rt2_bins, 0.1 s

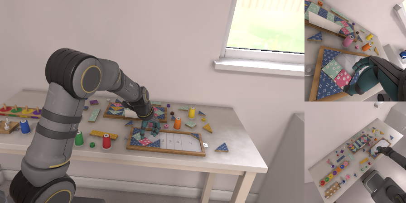R 457 -206 49, -12 12 -99, 69 -70 -17, 48, tips 13 9 105, 20 69 105, 6 69 105. Base. Camera -244 -223 567, 89 2 -46, 5 -100 7

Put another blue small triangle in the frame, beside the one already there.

0 128 128 128 128 128 128 104 128 128 128 128 128 128 128 128 128 131 117 128
